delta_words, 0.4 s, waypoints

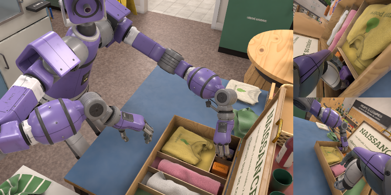R -34 709 592, 11 99 2, 98 -11 15, 52, tips 15 13 124, 21 80 125, 4 81 126, -13 81 122. L 321 864 650, 37 92 -13, 48 -7 87, 33, tips 16 -23 125, 21 -71 125, 4 -71 125, -12 -66 122. Base. Camera 1699, 0 66 75, 100 0 0

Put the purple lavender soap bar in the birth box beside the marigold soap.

R right 0t500500500i500500500m500500500r500500500 L right 0 tipaway 0 close 1t500501500i500499500m500499500r500499500 B500500500
